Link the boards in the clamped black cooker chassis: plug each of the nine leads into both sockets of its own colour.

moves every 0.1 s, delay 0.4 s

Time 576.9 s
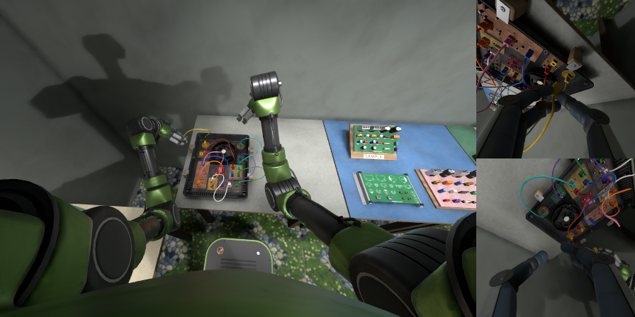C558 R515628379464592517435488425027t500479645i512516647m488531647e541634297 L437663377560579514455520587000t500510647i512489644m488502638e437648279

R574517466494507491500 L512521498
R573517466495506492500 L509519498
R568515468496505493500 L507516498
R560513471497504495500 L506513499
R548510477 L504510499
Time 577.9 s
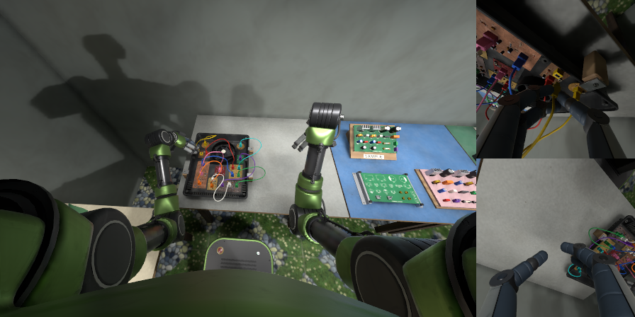C558 R572641354486599508421493439027t500479645i512516647m488531647e561647279 L448680377562577513455521587000t500510647i512489644m488502638e442651272

hold
hold
hold
R499500499 L499499499
hold
hold
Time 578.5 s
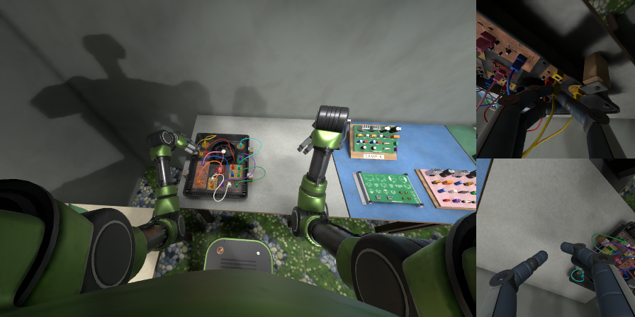C558 R575642352486599507421494439027t500479645i512516647m488531647e562648277 L448681377562577514455521587000t500510647i512489644m488502638e442651272

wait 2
L503504499500499499500
L506509499501499498500
L506510498501501498500
L505508499501504499500
L503505500501506500500
L502503500500508500500
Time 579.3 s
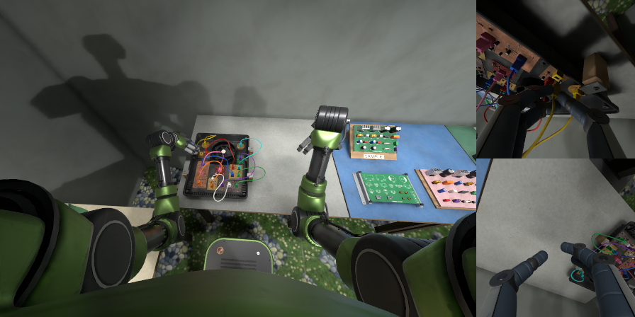C558 R575642352487599507421494439027t500479645i512516647m488531647e562648277 L448681377562577514455521587000t500510647i512489644m488502638e442651272

L502502499500509501500
L501502499500508502500
L501502499500499503500
L500503498500489505500
L501503497500481506500
